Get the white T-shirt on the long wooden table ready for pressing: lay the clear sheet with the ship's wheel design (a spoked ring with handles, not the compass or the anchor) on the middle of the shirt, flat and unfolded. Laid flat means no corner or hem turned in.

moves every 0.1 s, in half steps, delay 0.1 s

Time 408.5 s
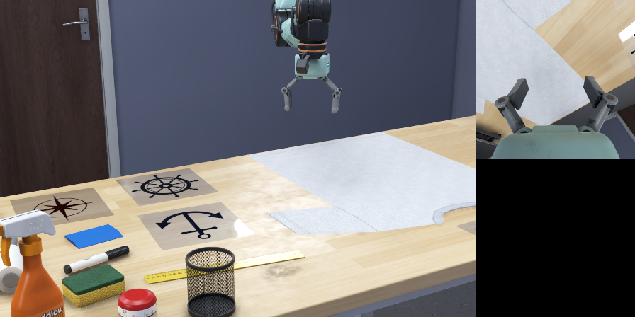C518 R541608673499600497404500529096e536571749

hold
B505500500
B518500500
B535500500
B547500500
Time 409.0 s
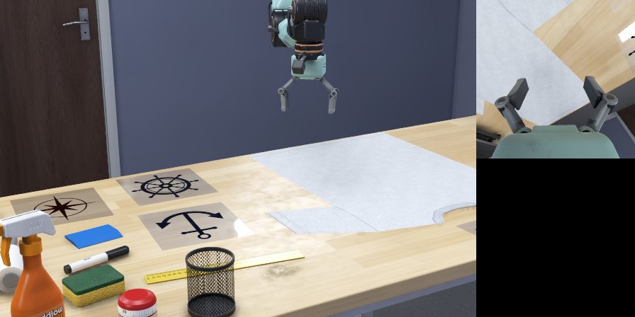C518 R537608672499600497404500529096e533571747

B549500500
B543500500
B529500500
B512500500
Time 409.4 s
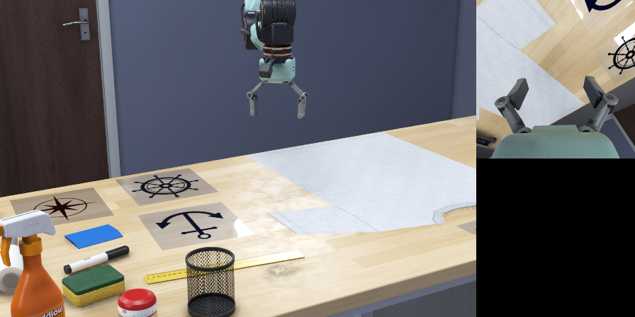C518 R519608663499600497404500529096e516571739

hold
hold
hold
hold
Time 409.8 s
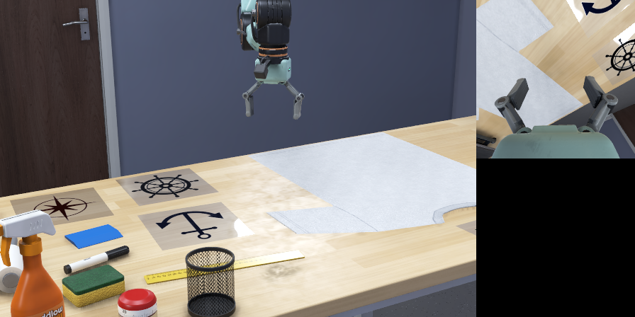C518 R519608662499600497404500529096e513571737

hold
R498500500500502500500
R490502503496516496500
R480506507490534491500
R469508512487550489500
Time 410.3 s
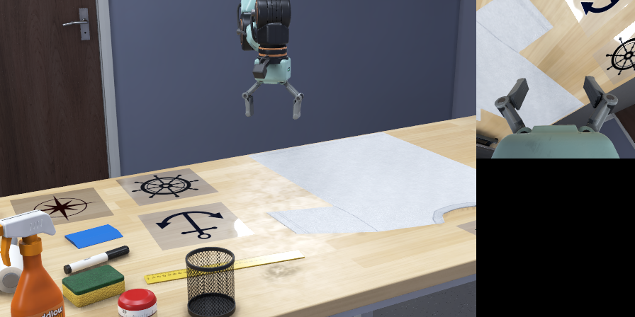C518 R518608662500600496406502533096e513572738

R465510512485560487500
R461510514485566483500
R459510514487566479500
R459510514487566477500
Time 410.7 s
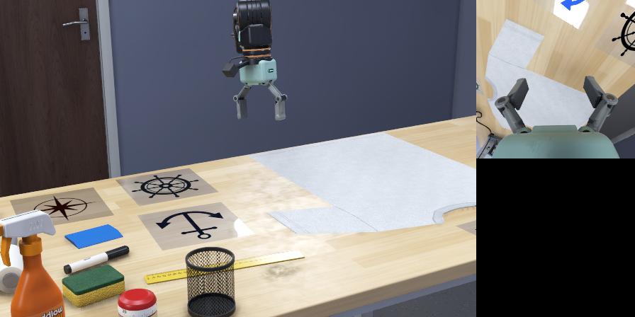C518 R511610665506599484428515567096e509575747

R461512514487566475500
R461512514489566473500
R461512514491564473500
R461512514492562469500
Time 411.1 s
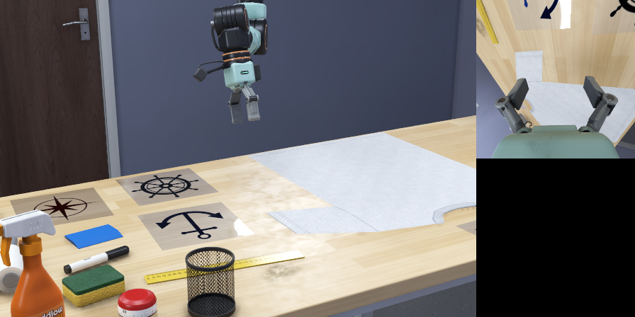C518 R501613668514594470479533592096e507578760

R461512514492562468500
R459512514494560466500
R459512514494560464500
R461512514496558462500
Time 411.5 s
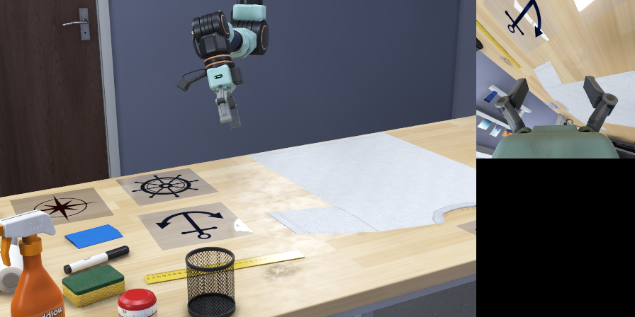C518 R493615671520589459524537590096e507579766

R463514514498558460500
R461514514502558460500
R461516516508556462500
R459516514514556463500
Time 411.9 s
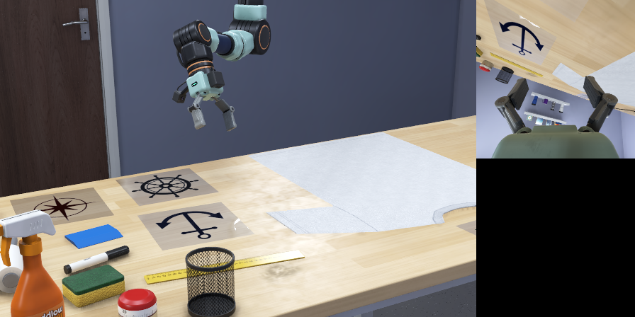C518 R484618674525581447573520565096e507580771

R459516516516558463500
R459516516516556465500
R461520516518556463500
R461520514518558463500
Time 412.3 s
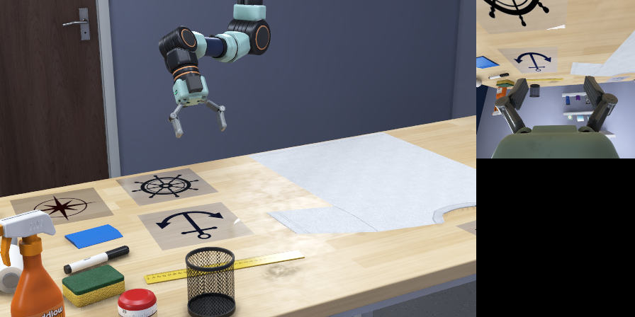C518 R476621677525581446594494535096e506580770

R461520516518558463500
R463520516518556463500
R461522514518558463500
R461524514518558463500
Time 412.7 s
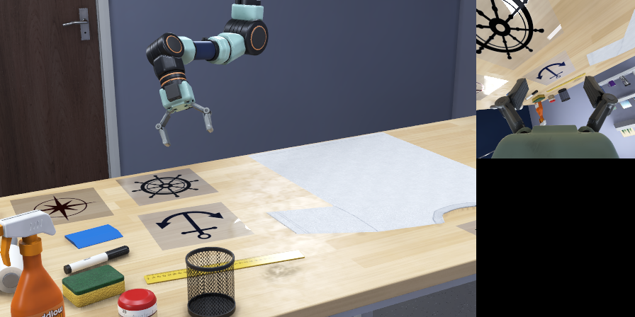C518 R467626681525581446592462486096e504579768

R463526514518558463500
R463526512518558463500
R467528514518558463500
R471530512516554465500
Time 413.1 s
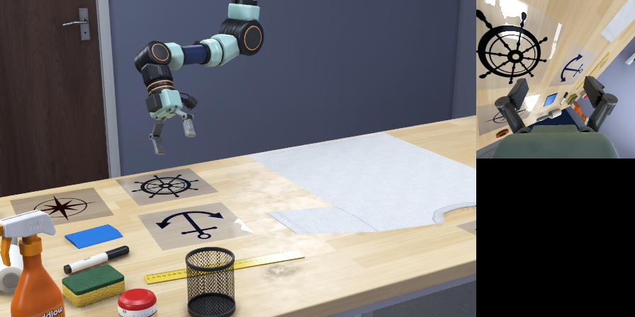C518 R459632684525581446563445445096e500579767

R473530511514546471500
R475532509509528482500
R479534509
R488524505
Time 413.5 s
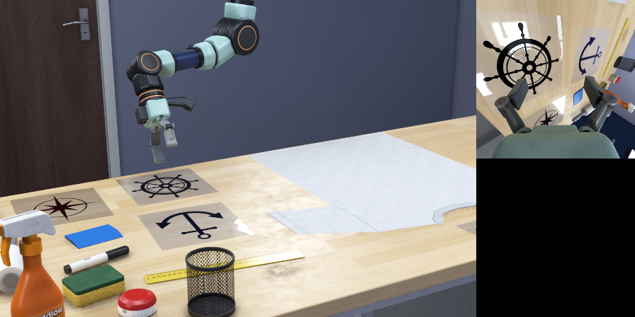C518 R454639686525581446534441427096e497578765

R496512502
hold
hold
hold
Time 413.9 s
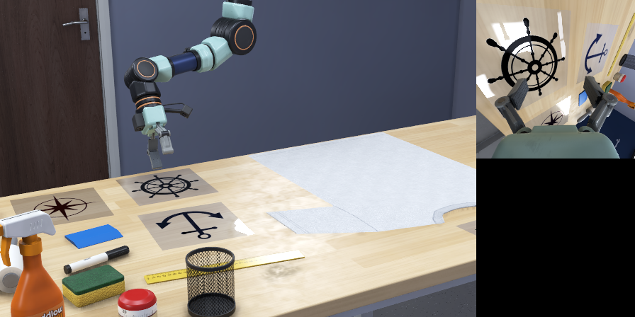C518 R452641686525581446534441427096e496578764

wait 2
R502502502
R502504504
R502506508502502498500
R501508510
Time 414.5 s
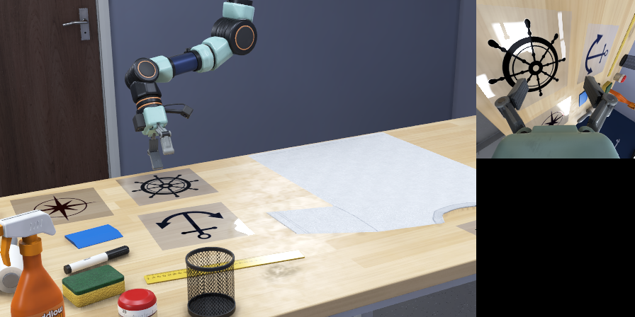C518 R453642687525581447534441426096e497578765

R501508510
R502508508
R502508504
R502510502
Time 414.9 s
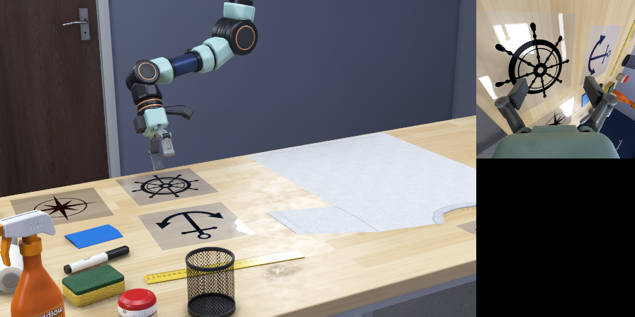C518 R453644689525581447533441426096e497578765

R500512500
R498510500
R498510500
R500512500
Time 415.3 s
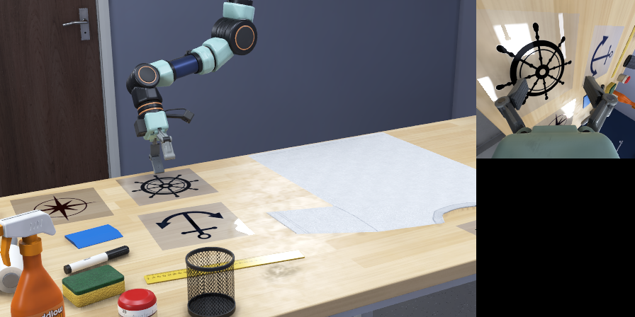C518 R453646689525581447533441426096e497578765

R500512500
R500512500
R500512502
R500510500
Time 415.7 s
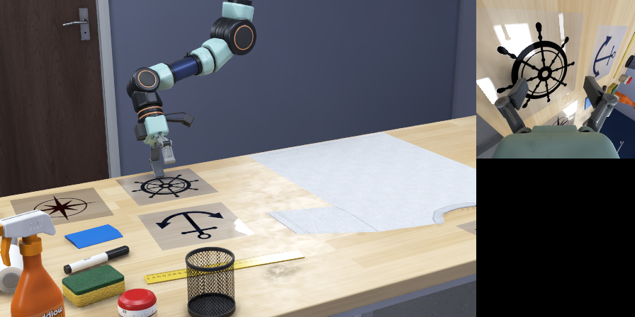C518 R453648689525581447533441426096e496578765

R500512500
R500512500
R500498500
R502494500
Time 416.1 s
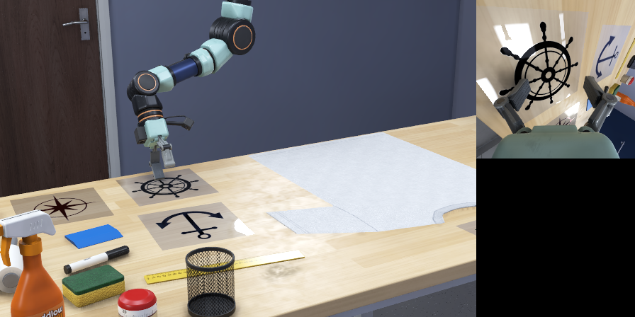C518 R453650689525581447533442426095e496578764

hold
hold
hold
hold
R493502518
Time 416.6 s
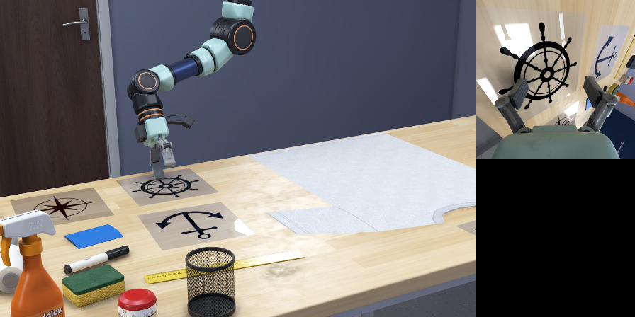C518 R453649689525581447533442426096e496578764

R484504535500498500500
R477504553500496500500
R473502559500494500500
R477502551
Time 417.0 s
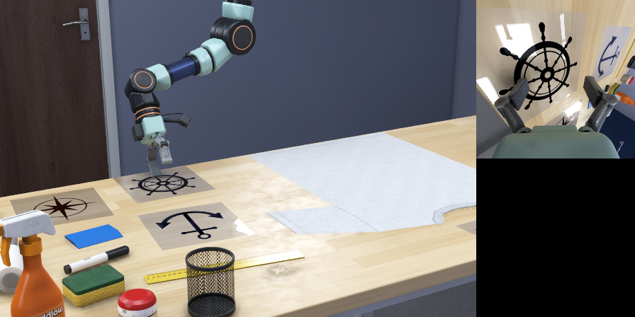C518 R449650697526581447535441427095e496578767

R482500539498498500500
R479486553494498496500
R470476574488500493500
R461492588484500491500
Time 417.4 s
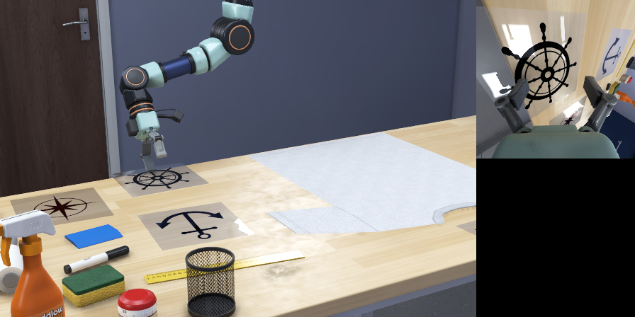C518 R446649706528580446535439429096e495578769

R463516586482500491500
R473538563484500493500
R492550528488500495500
R500536508
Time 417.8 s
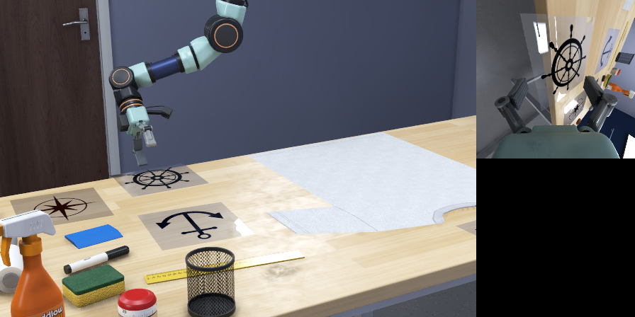C518 R438651723532570437531429437096e488577772

hold
R500502500502500500500
hold
hold
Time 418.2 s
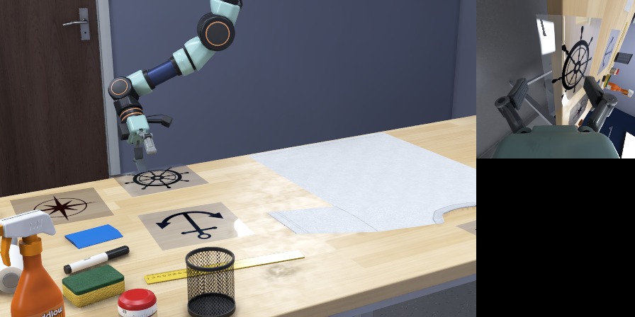C518 R439656724533568435530427439096e484576772

R502500496500500500476
R502500494500500500460
R502500494500500500460
R500500498500500500460
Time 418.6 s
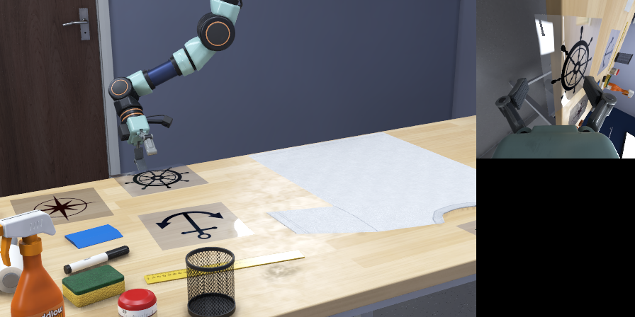C518 R439656724533568435530427439091e484576771

R500500500500500500460
R498500502500500500460
R500500500500500500460
R500500500500500500462
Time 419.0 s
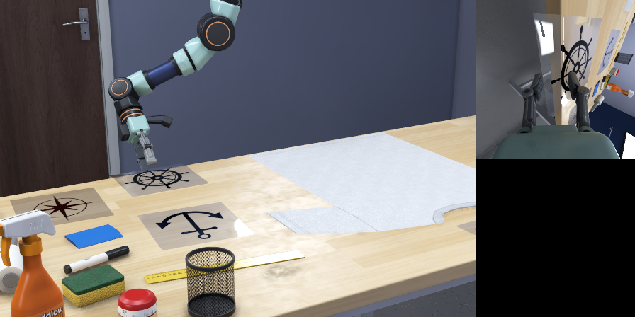C518 R439656723533568435530427439038e484576771

hold
hold
hold
R500496500
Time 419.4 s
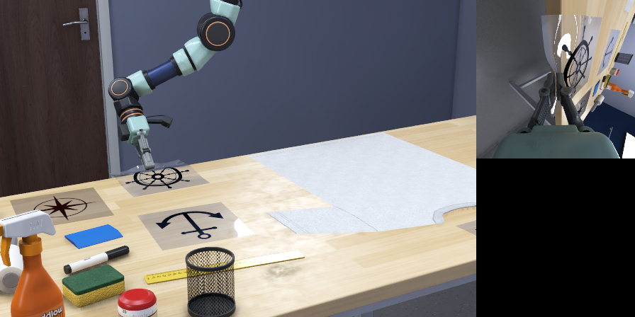C518 R439656723533568435530427439001e484576771

R500482498
R502464496502500502500
R506442492504500502500
R509428488504500502500
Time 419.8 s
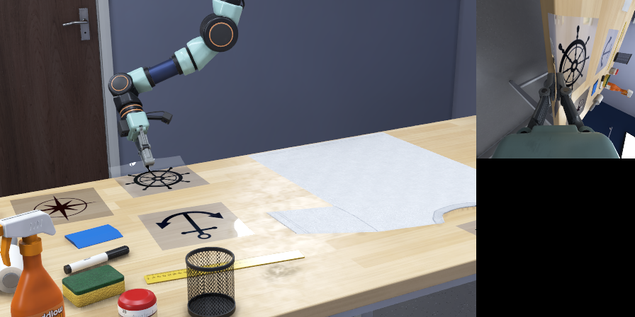C518 R439650723532570436531428437001e490577772

R511414481504498502500
R515406475504498502500
R522404469504498500500
R528410465504498500500
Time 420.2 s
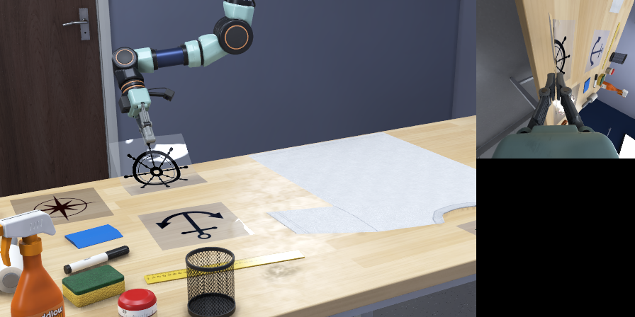C518 R442632719530573439533432434001e498579772

R534412458506498502500
R541416454506498502500
R545426450504498500500
R549434451504500500500
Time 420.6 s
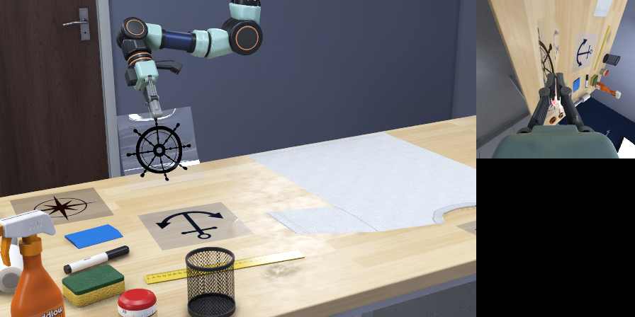C518 R449614710529577443535436431001e503579772

R547448454504500502500
R538462462
R521480479500498500500
R508492494
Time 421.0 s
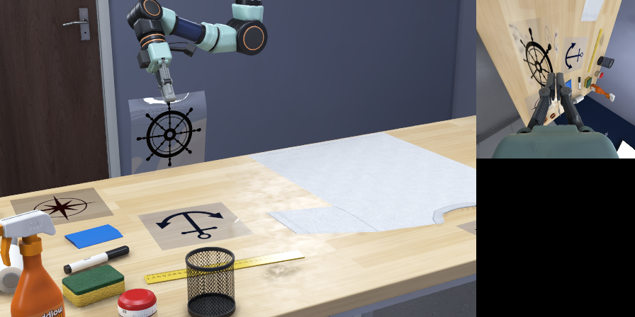C518 R458604701528579445536439430001e504579772

hold
hold
hold
hold
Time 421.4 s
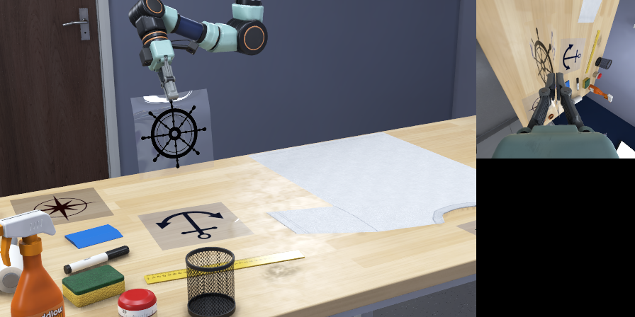C518 R458603701528579445536438430001e504579772

hold
hold
hold
hold
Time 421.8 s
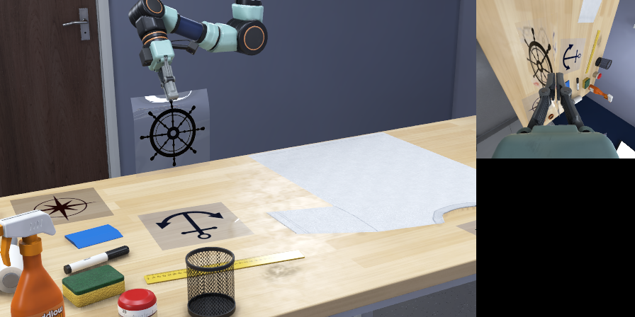C518 R458603701528579445536438430001e504579772

hold
hold
hold
hold
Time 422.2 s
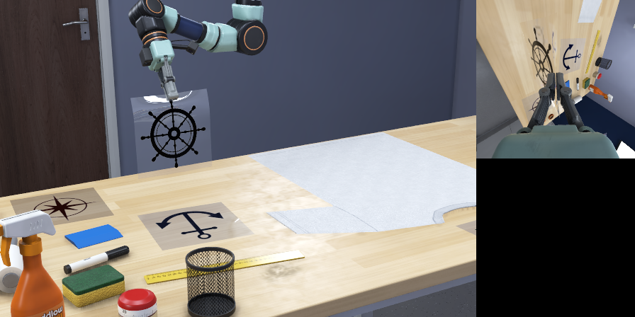C518 R458603701528579445536438430001e504579772

hold
hold
R526500493
R555498487500500498500
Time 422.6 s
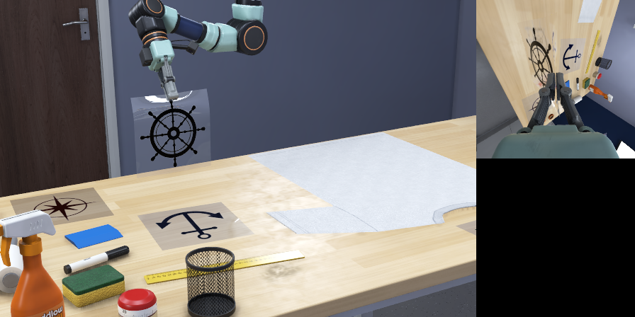C518 R458603701528579445536438430001e504579772

R583496483498500498500
R591496481496500498500
R603496478496500498500
R603494476496500498500
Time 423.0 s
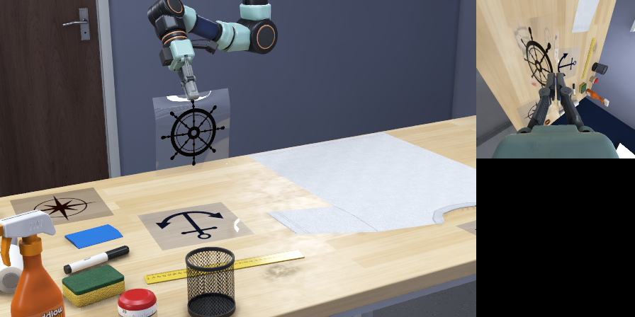C518 R474603698529578445536438430001e513580778

R607494476496500498500
R609496476496500498500
R605496476494500496500
R603494476
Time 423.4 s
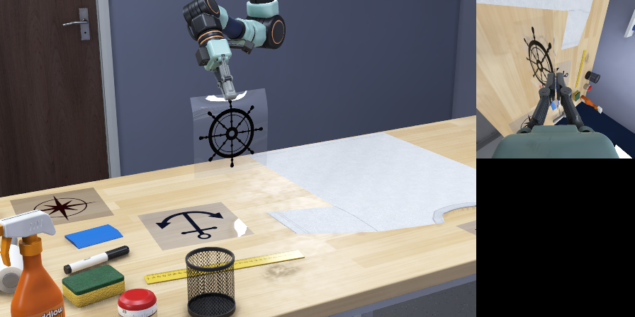C518 R499602692529577443535436432001e518578791

R605494476496498498500
R604494474496498498500
R606496472496500496500
R608496472496500496500
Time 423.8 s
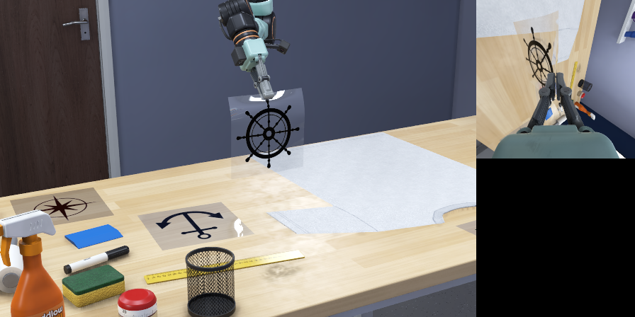C518 R521601687530575441534434433001e511578794

R606496474
R606496474496498498500
R609498478496498498500
R607498482496500496500
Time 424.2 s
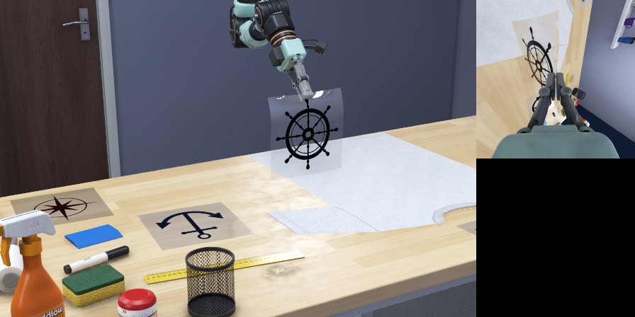C518 R541600682531574440534432434001e507579789

R607500486496500496500
R609502492
R610504498496498498500
R608504504
